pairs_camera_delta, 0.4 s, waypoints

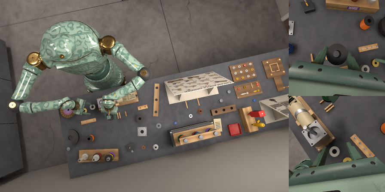R -419 101 1318, 51 24 82, -25 96 -13, 61. L -256 157 1281, -10 62 78, -99 -17 1, 56. Base. Camera 1405, 1 -12 -99

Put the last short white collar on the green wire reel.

R: position x=-5 y=-20 z=+10 rotation rx=+0.7 ry=-0.6 rz=-4.9 | L: position x=+0 y=+0 z=-1 rotation rx=+0.0 ry=+0.0 rz=+0.1 grip=-10 | base forward=+0 left=+0 turn_left=+0.0
